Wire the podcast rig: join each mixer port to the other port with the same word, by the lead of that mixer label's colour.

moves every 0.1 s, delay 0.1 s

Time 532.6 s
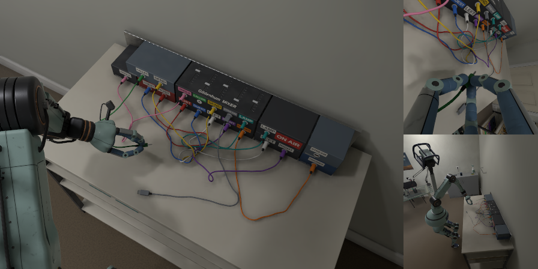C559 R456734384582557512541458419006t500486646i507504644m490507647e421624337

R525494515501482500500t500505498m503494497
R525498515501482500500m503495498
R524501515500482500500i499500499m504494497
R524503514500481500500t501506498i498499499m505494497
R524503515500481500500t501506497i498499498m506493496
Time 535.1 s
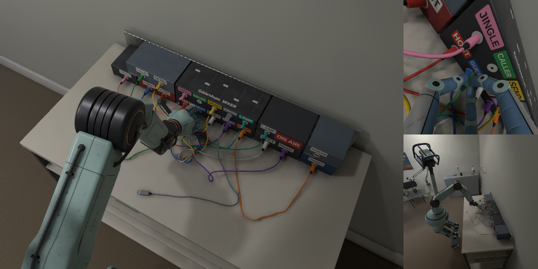C559 R495751422540557572590459483006t500487646i506504645m489507647e459638341

R500504500
R500505500
R500505500501499500500t500503498m502497498
R500505500504499498500t500501499m501499499
R500506500507500496500t500499500i501501500m499500500
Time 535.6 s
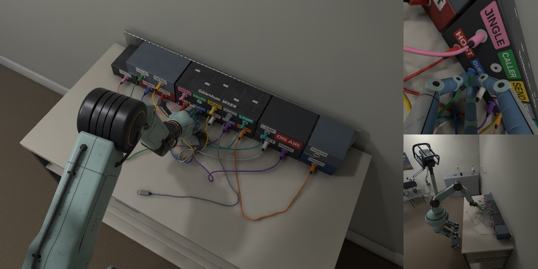C559 R495752422539557573590459484007t500486646i507504644m489507647e459639342

R500507500508500495500t500497500i502501500m497501500
R500507500508500496500i502501500
R500505500505500498500t500499500
Rt500501500
Ri498499499
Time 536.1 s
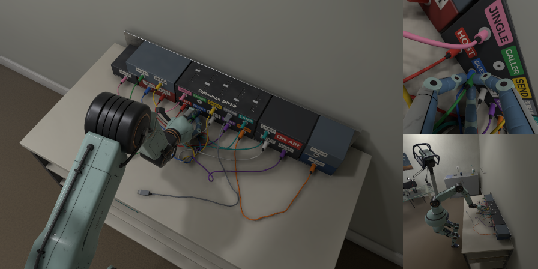C559 R495755423542544579587455479013t500484646i511506645m487508647e460646345

Rt500504500i502502501m504497499
Rm505497500
Rt500504500m504497500
R500501501t500502499i496498499m504497498
Rt500504498i494497498m505497497
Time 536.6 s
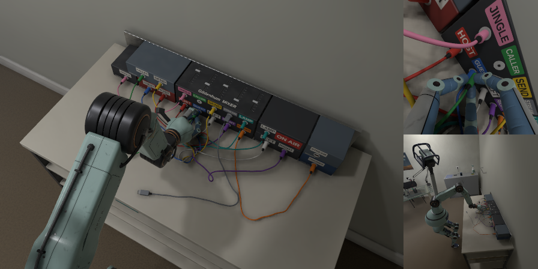C559 R495755423542544579587455479011t500487647i513507646m489507647e460646345

hold
R500500500i493497498m505496497
R499496499t500504498i493496497m506496496
R499491497i494497498m505496497
R498488496t500503499
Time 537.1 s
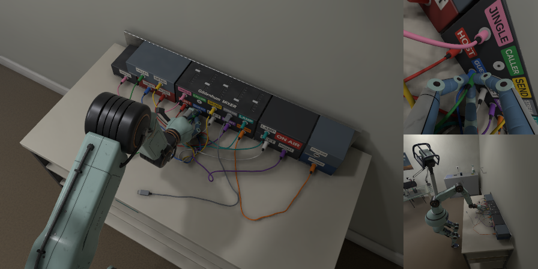C559 R495754423542544579587455479009t500488646i511506646m490506647e460646345

R498489497m505497498
R499493499
Rt500504498
hold
hold
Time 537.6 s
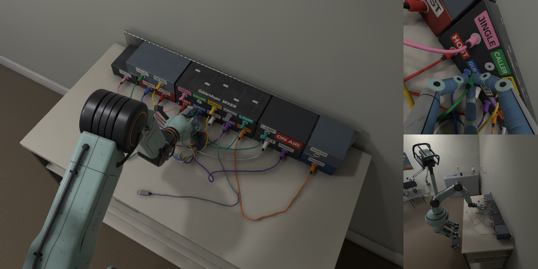C559 R494750421542544579587455479009t500487647i511506647m489506647e459641343

R499498498502499498500t500507497i492495496m509495495
R498494495505498497500t500510495i487493493m513492492
R497490493509497496500i487493492m514492491
R496487492511495494500
R499489497510496495500t500510495i487493492
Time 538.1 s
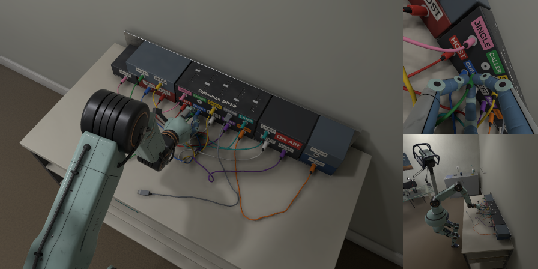C559 R493747419541537584586454478007t500488646i510505646m490506646e460642343

R503493502507497496500t500511495i486493492
R504497505504498498500t500510495i487493492
R503499505
hold
hold
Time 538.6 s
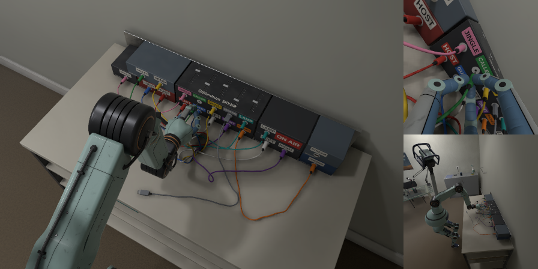C559 R494743420538525589584451477007t500488646i510505646m490506646e462645343

hold
R501500502499501500500
R502500503498501501500
R502500505497501502500
R503500506497501502500
R503500505
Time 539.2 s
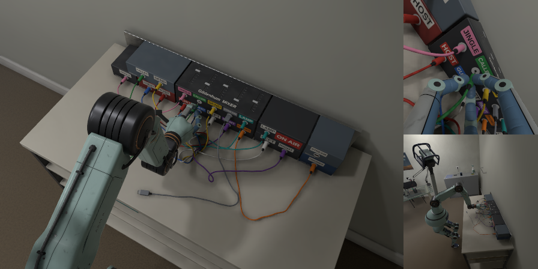C559 R495744422539528588585452478007t500488646i510505646m490506646e462644343

R502500504
R502500504
R502500504
R503500504m514492491
R503500504t500512494i485492491m516491490
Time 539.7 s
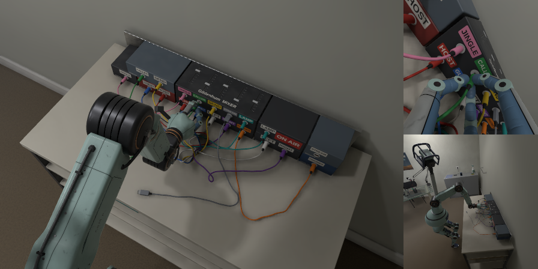C559 R496744424539529587585452478007t500488646i510505646m490506646e462644343

Rt500514492i483491489m518490488
Rt500515492i482491488m519489487
hold
Ri481491488
Rt500515492m520488487
R501500502
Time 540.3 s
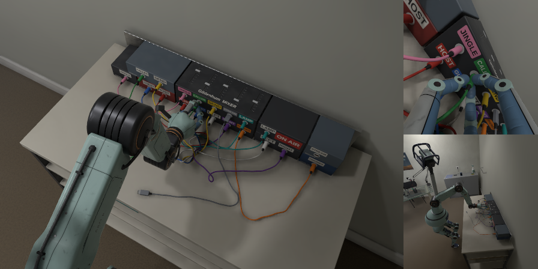C559 R496744424539529587585452478006t500489646i510505646m490505646e462644343

R501500503
R503500505
R505500508
R505500509
R505500510
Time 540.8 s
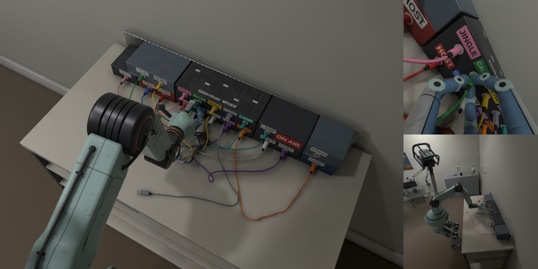C559 R497744426539529587585452478006t500489646i509505645m490505646e462644343

R504500508
Ri481489487m520489486
hold
Rt500516491m521489486
Ri480489486m522489485
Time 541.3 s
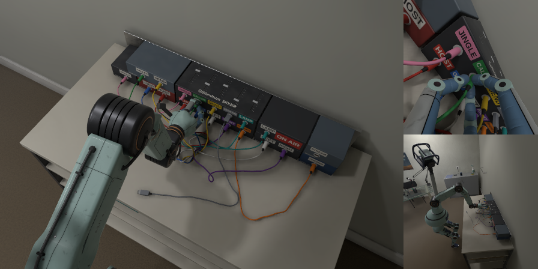C559 R497743426539530587585452478006t500489646i509505645m490505645e462645343

Rt500517490i479488486m523488485
Rt500518490i478488485m523488484
R502500503
R500500500t500518489
R500500499
R499500499t500514493i483491489m518490489
Rt500505498i494497497m506496497
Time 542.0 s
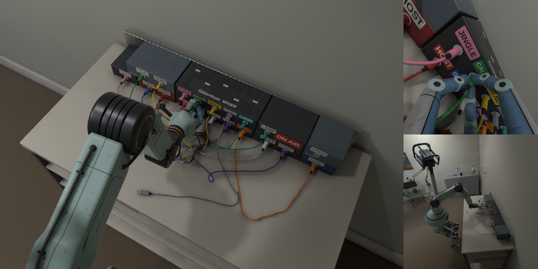C559 R497743426539529587585452478006t500489646i509505645m490505645e462644343

Rt500499500i501500500m499500500
Rt500497500i502501500m497501500
Rt500495499i504502499m496502499
Rt500493500i506504500m494504500
hold
Ri504503501
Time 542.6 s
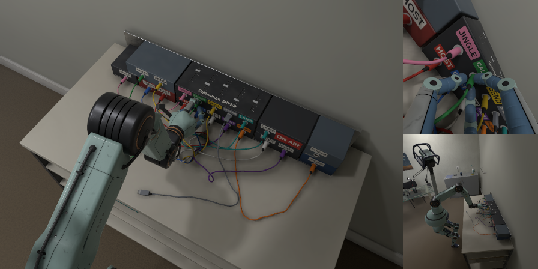C559 R497743426539529587585452478016t500483646i514507645m485508646e462644343

hold
hold
R500497497
R499493494
R496486488500499500500
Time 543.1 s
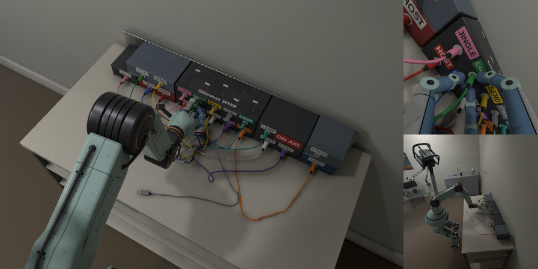C559 R496742425539529587585452478025t500480646i517510646m482510646e462644343

R493481481500497500500t500499500i501501500
R489479474500492500500
R485482469500487500500
R484488468500483500500
R486494469499481500500
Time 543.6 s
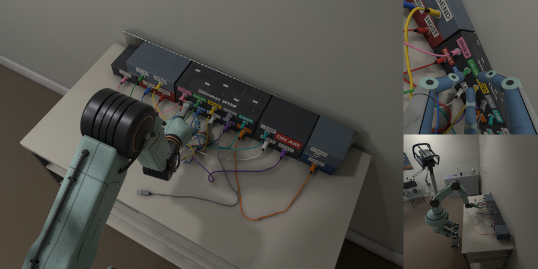C559 R490733412526529592587452490026t500479646i518511646m482510646e464632336

R489500472497481500500
R491504475496481500500
R493505478497480500500
R494506478496480500500
R494507478496480501500
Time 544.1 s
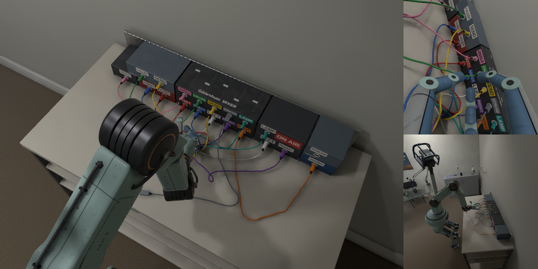C559 R484734398493534594585452523026t500479646i518511646m482510646e474628327

R493507478496480500500
R494507478496481499500
R494506478497481499500
R493506479497480499500
R493506479496480499500
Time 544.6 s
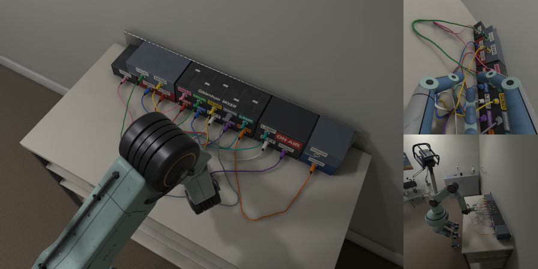C559 R480737385462541583570454555026t500479646i518511646m482510646e483629320

R493506479496481498500
R493506479497481498500
R493506479497481498500
R493506479497480498500
R492506479497481497500
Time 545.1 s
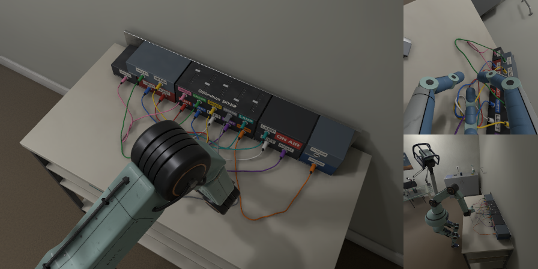C559 R476741373438547562544455578026t500479646i518511646m482510646e488631318

R492506479498481497500
R492506480498481497500
R492506480498481497500
R492506480498481497500
R492506480498481497500
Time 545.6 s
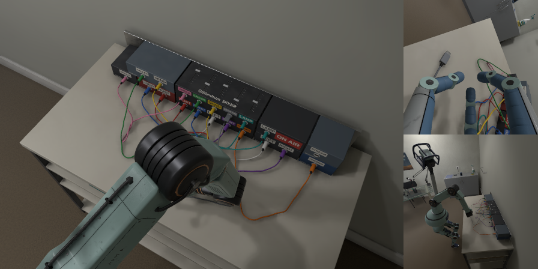C559 R471744361423553535511457590026t500479646i518511646m482510646e489633318

R493508483499483497500
R494511486499487498500
R496512491499492498500
R498510496499496499500
R500506499
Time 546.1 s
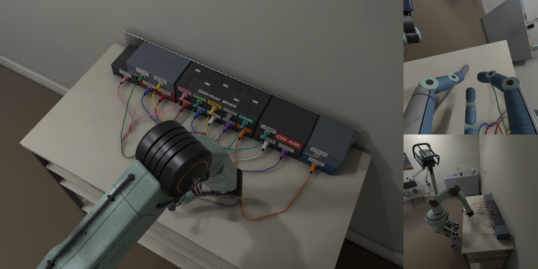C559 R468750353420557515487459590026t500479646i518511646m482510646e489636321

R500502500
hold
hold
R495502501
R489505502
R482509504
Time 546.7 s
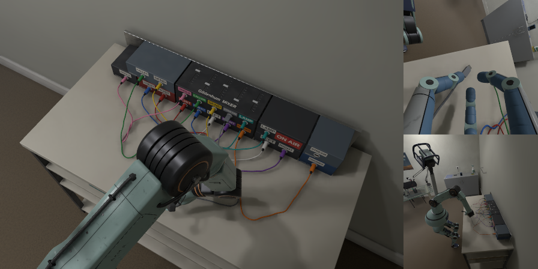C559 R468751353419557514487459590026t500479646i518511646m482510646e489637322

R479512505500501500500
R484514504
R491514502
R496511501
R499507500t500505500i496497500m505498500
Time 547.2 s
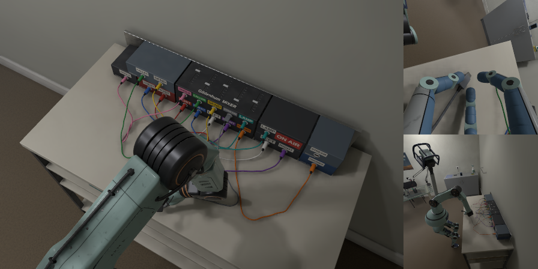C559 R459757354419557515488459590026t500479646i518511646m482510646e487641326

R500505500t500503500i499499500m501499500
R500504500t500503499i496498499m504498498
R500503500t500502499i496498498m504497498
Ri496498499
hold
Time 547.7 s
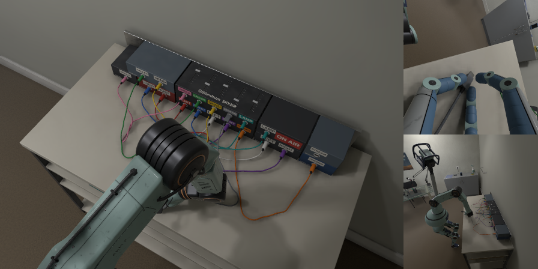C559 R459760354419557515488459590017t500484645i515509645m486510645e487643327

hold
R500500501
R500497501
R501494500
R501490499
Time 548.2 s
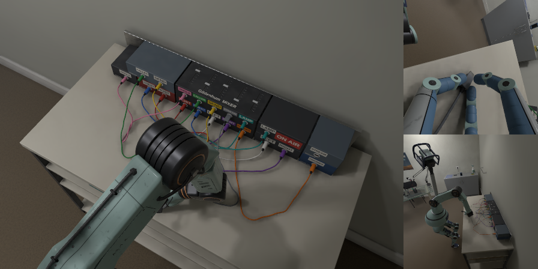C559 R459759354419557515488459590015t500483646i512507645m486509646e487642327

R501486500
R501484500
R501487500
R501490500
R501494500m501497500
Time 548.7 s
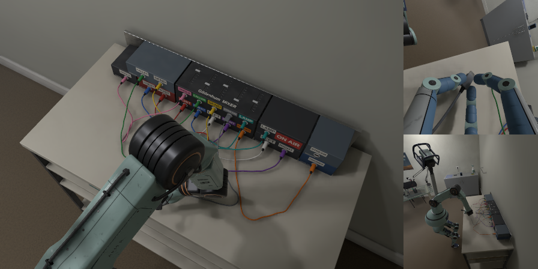C559 R460752354420557515488459590015t500483646i512507645m487509645e485637325

R500498500
hold
hold
R503498500500503500500
R506495501500506500500
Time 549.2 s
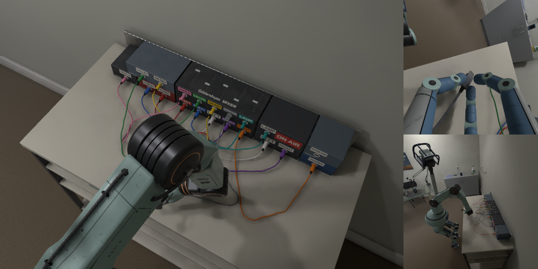C559 R460751354420557516488459591016t500483646i512507645m486508646e485636324

R511492502500510501500
R515489503501514501500
R517487503501517501500
R518486504500518501500
R519486505500518501500
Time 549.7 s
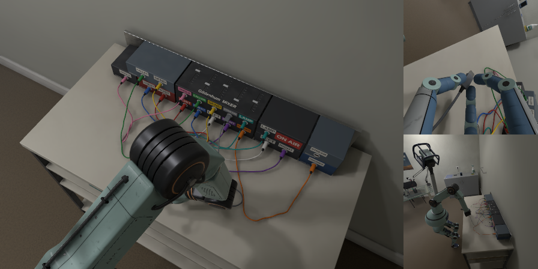C559 R466746356424556533508458591016t500483646i512507645m486508646e487631319

R521487507500518500500
R522488510500518500500
R522488511500519500500
R522488512501519500500
R522489512501519500500
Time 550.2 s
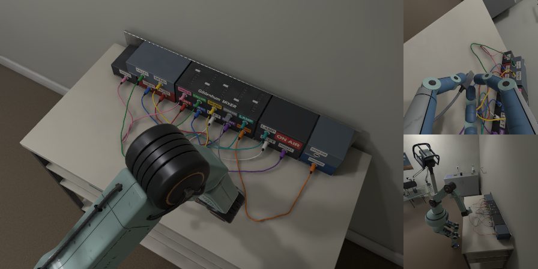C559 R479739362441556559542459581016t500483646i512507645m486508646e487624312

R522490512500518500500
R523489511500518500500
R524491510500518500500
R526494509500519500500
R529496507500519500500
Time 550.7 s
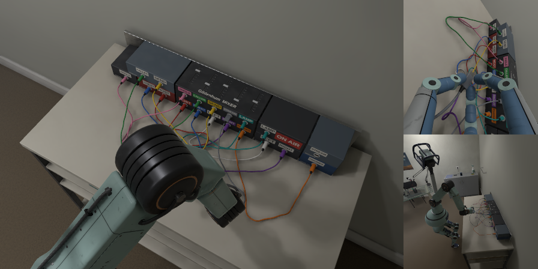C559 R492733369464555575566459562016t500483646i512507645m486508646e485619308

R531498506500519500500
R531499505500518499500
R531499505500519499500t500503499m503497498
R532498505500519500500i498499499m504496498
R532499505500518500500t500504499i498498499
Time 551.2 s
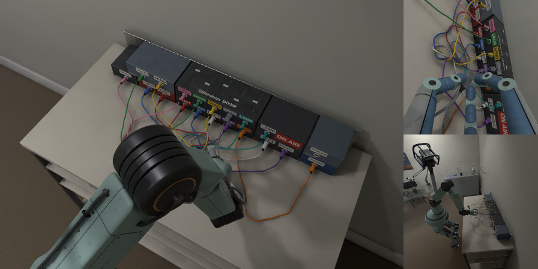C559 R510732373492555583584458535015t500483646i512507645m486508646e484618307

R535502503500518500500t500505498i497498498m505496497
R537505500500518500500i497498499m506495497
R540507497500518499500t500505498
R541509495500517499500
R542511494500517500500
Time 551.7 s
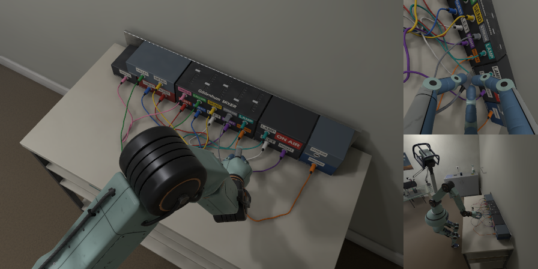C559 R531734373520555581591459506012t500484646i509505643m487508646e486620308

R542511495500517500500
R539511498499515499500
R536511503499512499500
R532510509500509500500
R528511513500506500500
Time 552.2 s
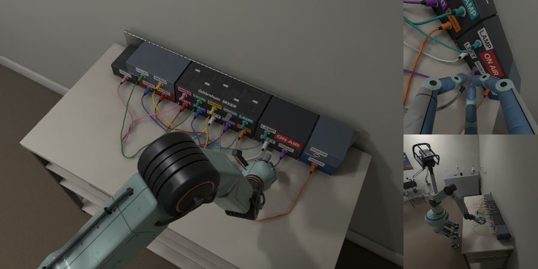C559 R553740373540556573589459482011t500484646i508505643m487508646e491628310

R525511514500505499500
R522510513500504499500
R516507510500503500500m504493497
R511504506
R505502503t501504499i502501501m501495499
